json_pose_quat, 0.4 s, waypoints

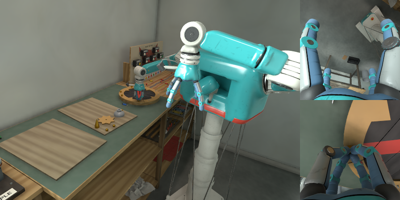R 121 -568 904, -1 -1 -100, -100 -4 1, 4, tips 0 -9 122, 10 0 122, 0 8 122, -9 0 122. L 483 126 1242, 0 0 -100, 0 -100 0, 126, tips 0 73 123, 73 0 123, 0 -73 123, -73 0 123. Base. Camera 986 507 1504, -62 -68 -40, -76 65 7
{"right": {"position": [0.121, -0.568, 0.904], "rotation": [0.006, 0.720, -0.694, 0.001], "gripper": 0.004, "thumb": [0.000, -0.009, 0.122], "index": [0.010, 0.000, 0.122], "middle": [0.000, 0.008, 0.122], "ring": [-0.009, 0.000, 0.122]}, "left": {"position": [0.483, 0.126, 1.242], "rotation": [0.001, 1.000, 0.000, 0.000], "gripper": 0.126, "thumb": [0.000, 0.073, 0.123], "index": [0.073, 0.000, 0.123], "middle": [0.000, -0.073, 0.123], "ring": [-0.073, 0.000, 0.123]}, "base": [0.000, 0.000, 0.000]}

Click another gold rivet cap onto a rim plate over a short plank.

{"right": {"position": [0.121, -0.568, 0.888], "rotation": [0.005, 0.720, -0.694, 0.000], "gripper": 0.000, "thumb": [0.000, -0.006, 0.120], "index": [0.002, 0.000, 0.119], "middle": [0.000, 0.001, 0.119], "ring": [-0.003, 0.000, 0.119]}, "left": {"position": [0.484, 0.124, 1.242], "rotation": [0.000, 1.000, 0.000, 0.000]}}
